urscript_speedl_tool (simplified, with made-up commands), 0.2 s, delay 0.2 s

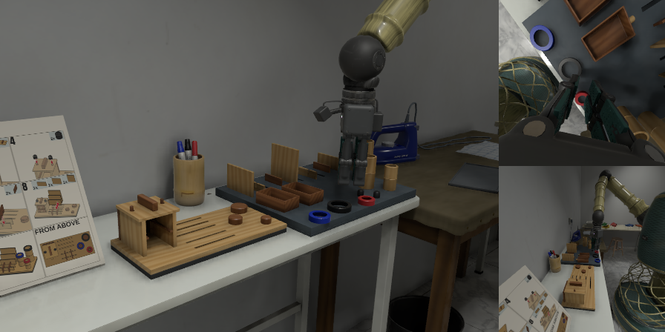R 213 294 960, -1 100 0, 11 0 99, 21. Camera 377, 1 28 96, 100 -2 0

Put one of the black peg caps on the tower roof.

speedl(in_tool([-0.145, 0.083, 0.020, -0.02, -0.02, -0.30]), a=5)
rq_move(207)
